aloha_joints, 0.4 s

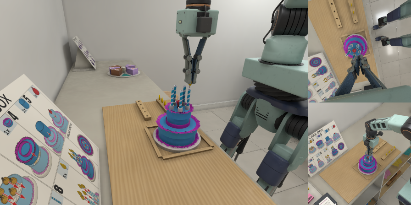R joints -49 24 -51 118 25 49 74, 437 42 237, 0 0 -100, -100 1 0, 3. Torso joints 427. Base. Camera 708 508 383, -29 -87 -40, -95 31 2
[-0.852, 0.417, -0.888, 2.057, 0.431, 0.858, 1.300, 0.02, 0.427, 0.000, 0.000, 0.000]

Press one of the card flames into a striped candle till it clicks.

[-0.836, 0.434, -0.871, 2.066, 0.451, 0.837, 1.283, 0.00, 0.427, 0.000, 0.000, 0.000]
